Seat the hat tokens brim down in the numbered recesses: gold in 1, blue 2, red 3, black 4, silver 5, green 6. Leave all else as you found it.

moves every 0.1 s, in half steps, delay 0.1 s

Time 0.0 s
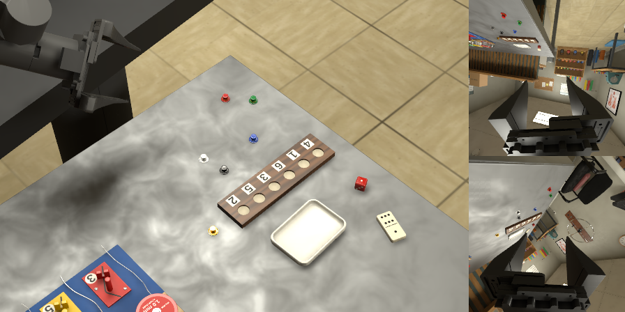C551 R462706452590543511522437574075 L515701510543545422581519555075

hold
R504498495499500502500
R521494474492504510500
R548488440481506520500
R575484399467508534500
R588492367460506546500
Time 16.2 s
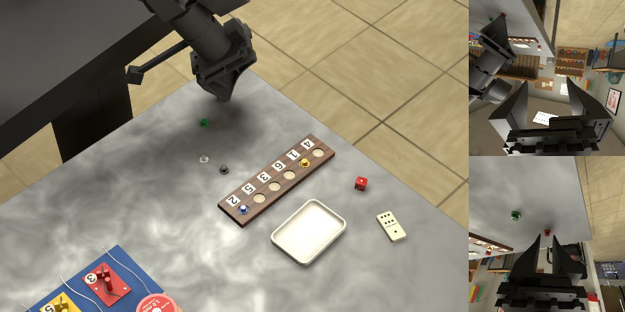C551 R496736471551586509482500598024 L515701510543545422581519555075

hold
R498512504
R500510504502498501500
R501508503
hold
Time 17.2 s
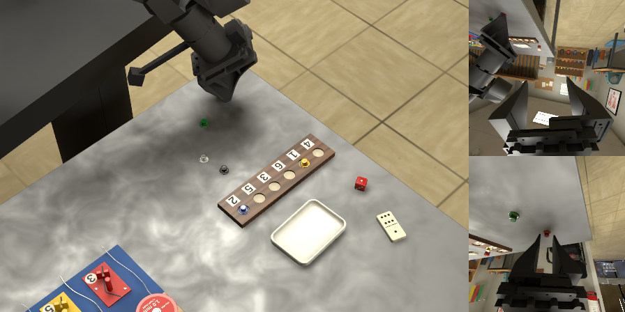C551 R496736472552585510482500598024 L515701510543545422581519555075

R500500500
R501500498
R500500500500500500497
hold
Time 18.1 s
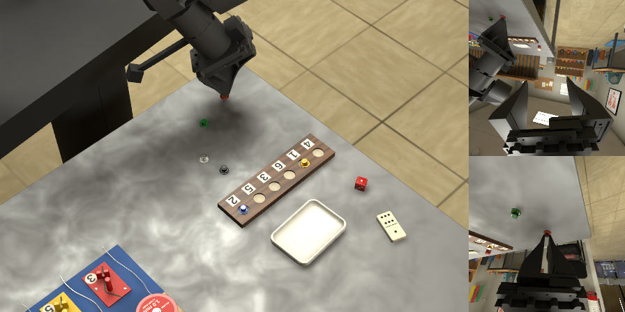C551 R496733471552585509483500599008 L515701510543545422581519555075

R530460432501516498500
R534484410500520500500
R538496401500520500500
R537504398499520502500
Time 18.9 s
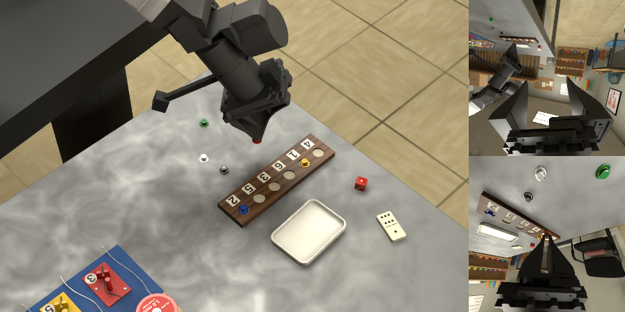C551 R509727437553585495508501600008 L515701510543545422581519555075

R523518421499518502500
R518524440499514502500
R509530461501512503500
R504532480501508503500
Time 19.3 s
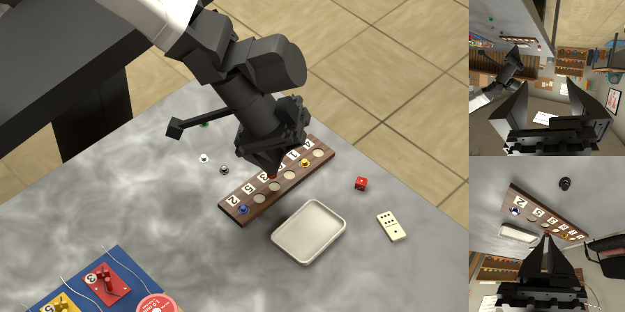C551 R514730424552585489518501598008 L515701510543545422581519555075

R502524490
hold
hold
R502516501501500498500
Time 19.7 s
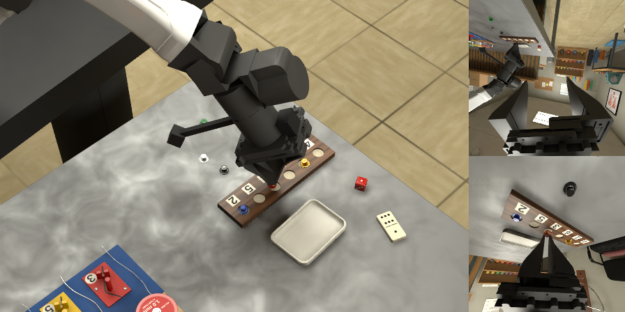C551 R514733422550586489520501598008 L515701510543545422581519555075

R500524504503498499500
R498528504
R497524503
hold
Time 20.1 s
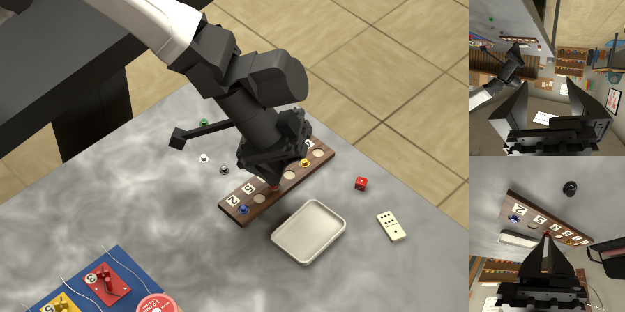C551 R515734423552585490520500598008 L515701510543545422581519555075

R494522504
hold
hold
hold
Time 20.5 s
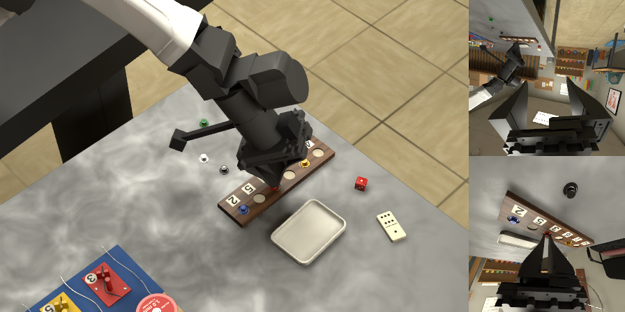C551 R514735423552585490520500598008 L515701510543545422581519555075

R497510501502500501516
R500502500500500500500
R499502502
R498498499500500500500
R500478500499500497500
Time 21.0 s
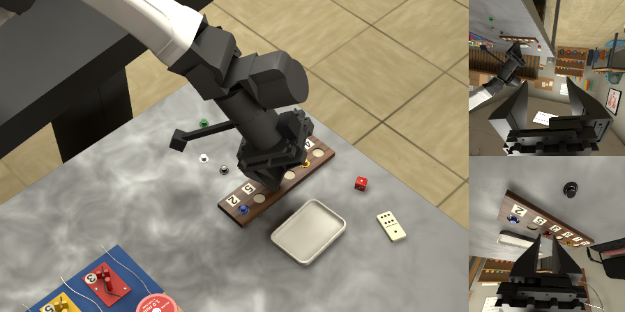C551 R515734423552585490520500598024 L515701510543545422581519555075

R497456501
R481446510498500495500
R461448521497498492500
R440462530496498490500
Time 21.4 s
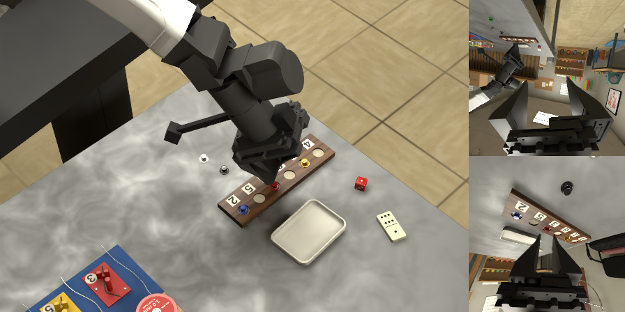C551 R512729424553584489519500598024 L515701510543545422581519555075

R429478536496498490500
R434498536497498490500
R445514529499498493500
R462530519499498497500
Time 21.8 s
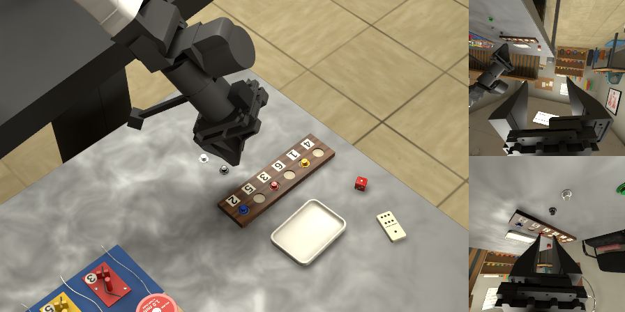C551 R499727430558581489517501598024 L515701510543545422581519555075

R474536511
R490522504500500500500
hold
hold
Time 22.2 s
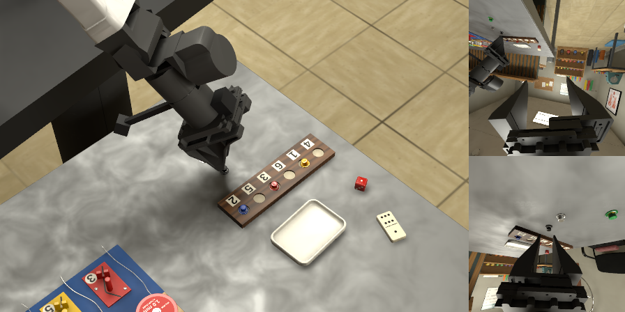C551 R495733432558581489517501599024 L515701510543545422581519555075

R500516504502498501500
R500524506504498500500
R500528506
R498524506502498501500
R497520503
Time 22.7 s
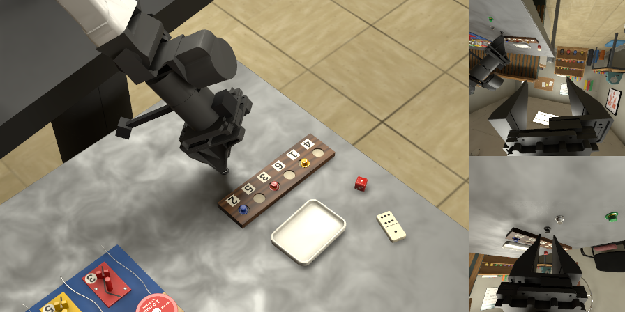C551 R495735432559581491516499599024 L515701510543545422581519555075

R495518502
hold
hold
hold
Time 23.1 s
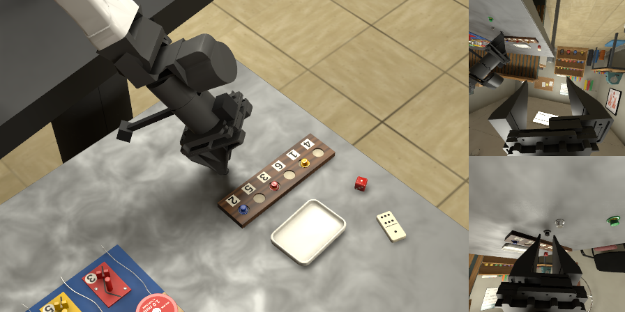C551 R496736432559580491516499599024 L515701510543545422581519555075

R497506501502500501484
R500500500500500500500
R501500503
R500500500
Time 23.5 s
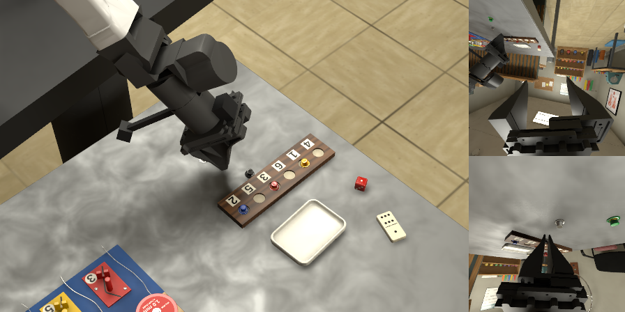C551 R496736432559580491516500599006 L515701510543545422581519555075

hold
hold
R500500500500500500518
hold
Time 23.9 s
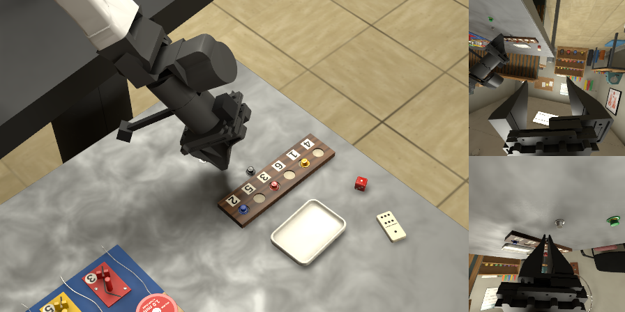C551 R496736432559580491516500599008 L515701510543545422581519555075

hold
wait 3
R504476500499500497500
R509456499
R519456497498500499500
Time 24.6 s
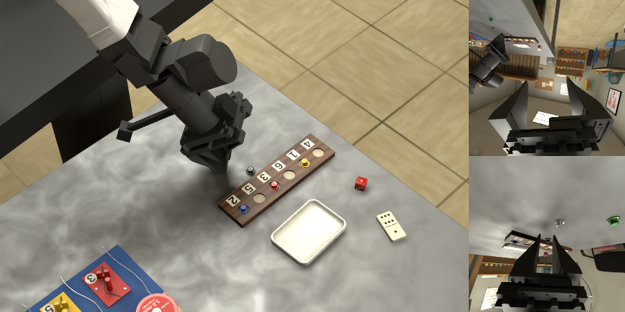C551 R496735432559580491516500599024 L515701510543545422581519555075

R534468496497500501500
R546482497
R553500498
R538518498499500502500
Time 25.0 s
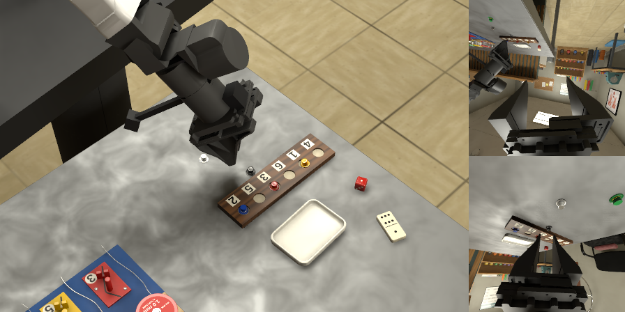C551 R501729432559580490516501599024 L515701510543545422581519555075

R520526497498500504500
R507520499
hold
hold
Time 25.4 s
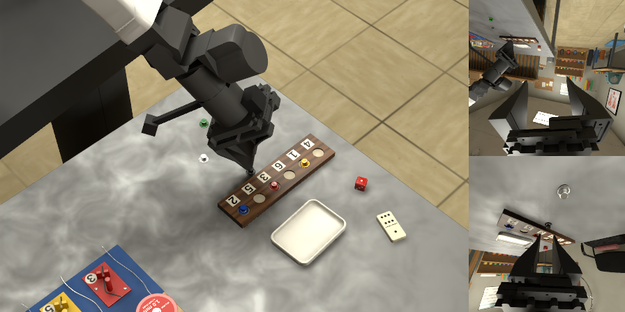C551 R505732432558581490516501599024 L515701510543545422581519555075

R504502500498500499500
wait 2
R500516504502498501500
R495528507
R495532507502498501500
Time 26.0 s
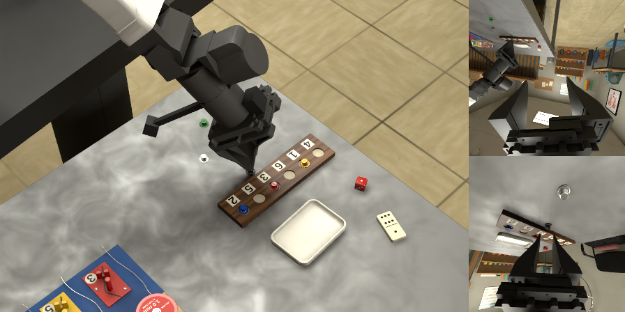C551 R506732432559580491515501599024 L515701510543545422581519555075

R494532504
R496528505
R494524504
hold
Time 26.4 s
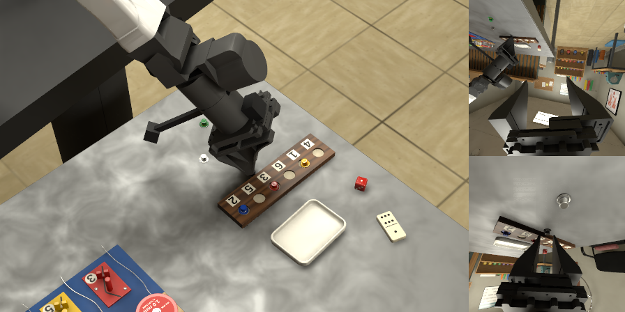C551 R506736432559580491515500599024 L515701510543545422581519555075

hold
hold
R497508503500500500484
R499502502
R497502501
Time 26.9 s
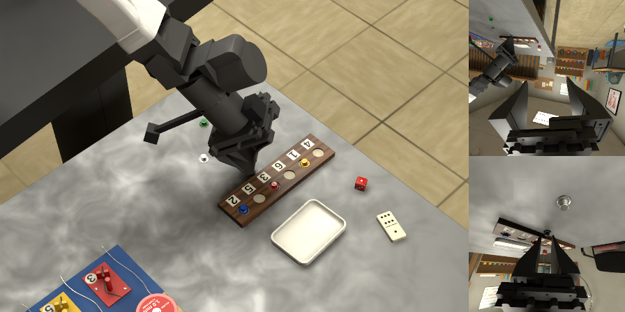C551 R506736432559580490515501599009 L515701510543545422581519555075

R497502501500500500497
hold
hold
R502478501501500498500
R506456500499500497500
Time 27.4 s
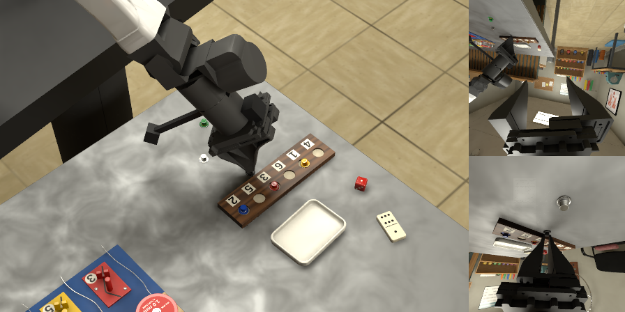C551 R506736432560580490515501599008 L515701510543545422581519555075

R517452507498496499500
R535456510500496500500
R563464519498494499500
R587478525499494497500
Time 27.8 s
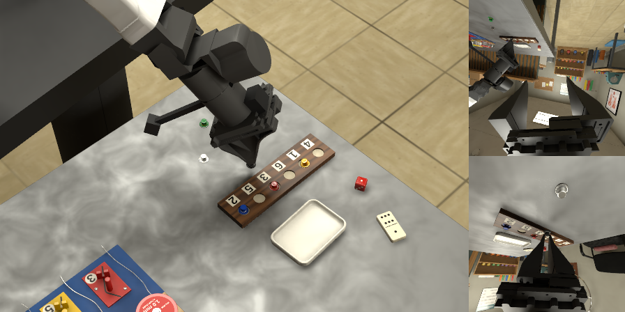C551 R507730433558581491514501599008 L515701510543545422581519555075

R592500529499494502500
R579516528500494504500
R562528523500494506500
R544532518500494504500
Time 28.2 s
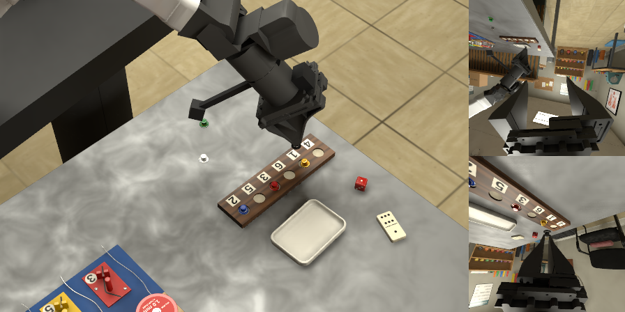C551 R525726437561579493510501600008 L515701510543545422581519555075

R532530511
R520524504500496500500
R512518503
hold
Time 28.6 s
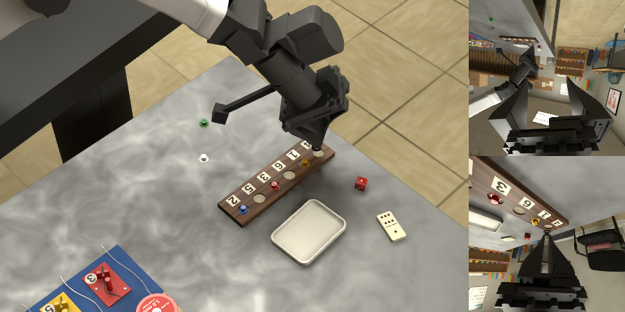C551 R532731439560580495507501600008 L515701510543545422581519555075

hold
hold
R501520503
R498530506502498501500
R495534507503498503500
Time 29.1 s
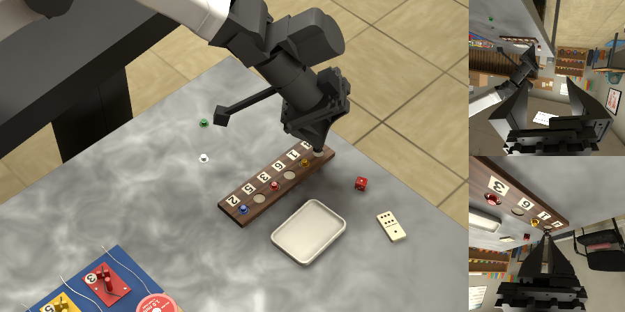C551 R532731439561579495507501600008 L515701510543545422581519555075

R493532506
R496528505
R497524503
hold
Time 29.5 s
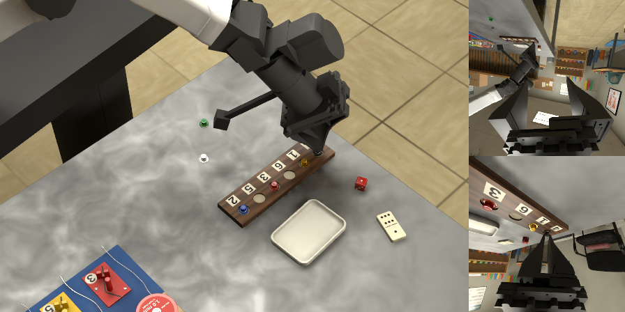C551 R532734440560580496506500600008 L515701510543545422581519555075

hold
R499510502500500500516
R502502501
R498502499
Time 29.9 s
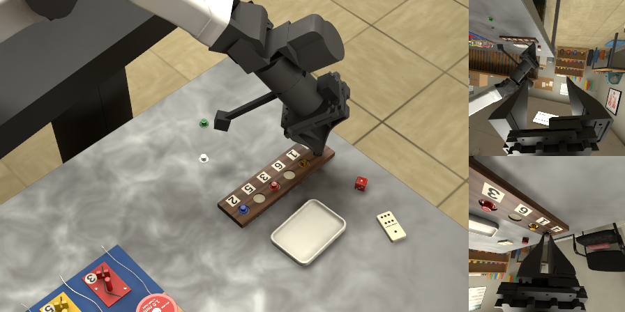C551 R532734440561579496506501600021 L515701510543545422581519555075

R499498502
R504476502501500498500
R501454498500500496500
R479448498499502497500
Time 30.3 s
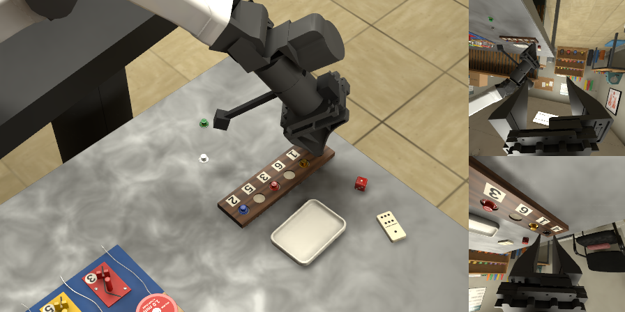C551 R532733439560580496507501600024 L515701510543545422581519555075

R452448491500504500500
R422460494501504503500
R405472494500506504500
R392486495500506504500
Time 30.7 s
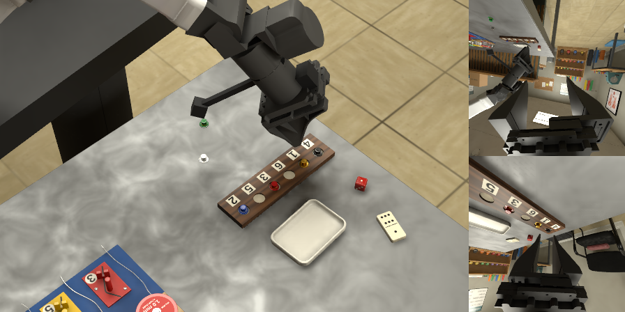C551 R521727439558581495508501600024 L515701510543545422581519555075

R387494497500506504500
R388496500500504504500
R397496499500504504500
R413504495500504504500
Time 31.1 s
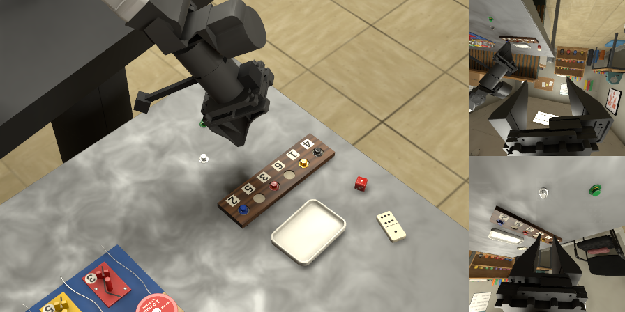C551 R500727439554584494511501599024 L515701510543545422581519555075

R434514493500504504500
R457530495500502504500
R473536498500502504500
R487524499
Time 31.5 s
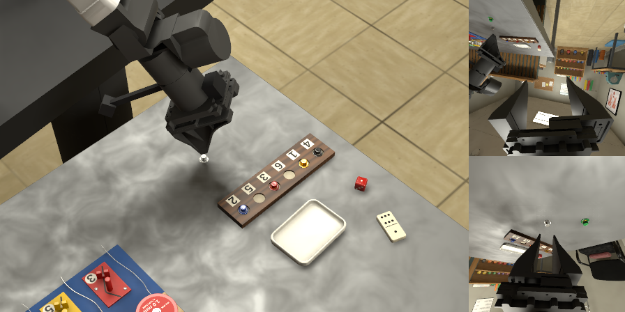C551 R488731438550586493513500599024 L515701510543545422581519555075

R494514498
hold
hold
R494520500
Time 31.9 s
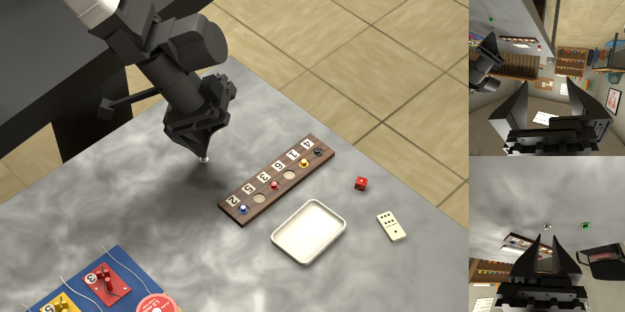C551 R487732438551586493513500599024 L515701510543545422581519555075

R494526500501500503500
R494528500
R496524500
R496520498500500500500
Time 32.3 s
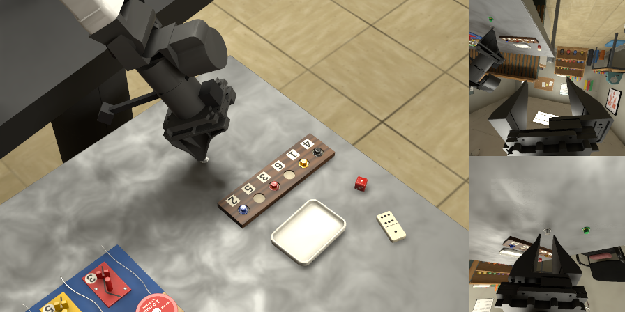C551 R487735438550586493513500599024 L515701510543545422581519555075

R496518498
hold
hold
hold
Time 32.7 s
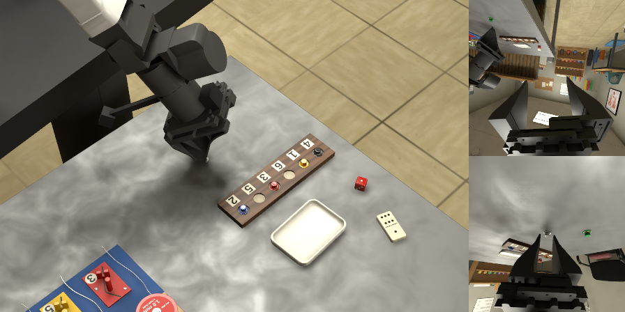C551 R487736438551586493513500599024 L515701510543545422581519555075

R498504499500500500484
R498500499
R498500499500500500500
R498500499500500500497
hold
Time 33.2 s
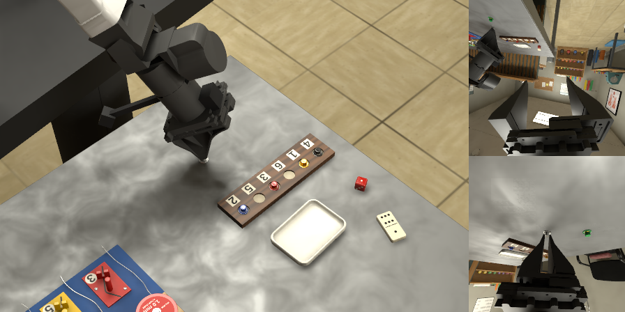C551 R487736438551585493513500599008 L515701510543545422581519555075

hold
R503476499499500497500
R506456496500500496500
R514452482501504498500
R530460469499508502500
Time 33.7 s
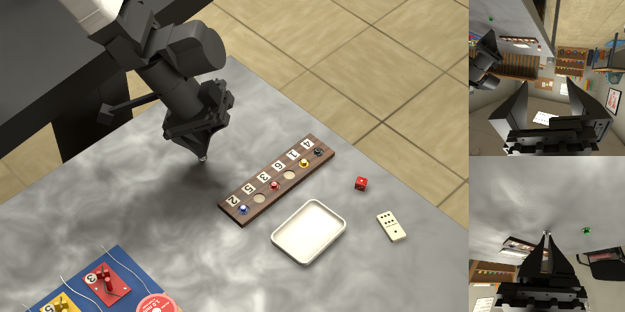C551 R487733438551586493513500599008 L515701510543545422581519555075

R554470446500510500500
R570484433500510500500
R568502428501510503500
R557512433500510504500
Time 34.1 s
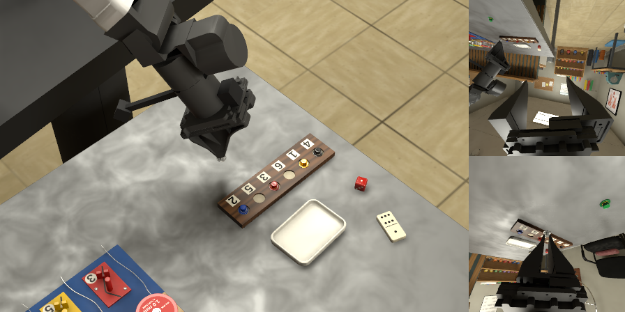C551 R496727429552585490519500598008 L515701510543545422581519555075

R547520443500508504500
R538524455501508503500
R525526469500506500500
R516524481
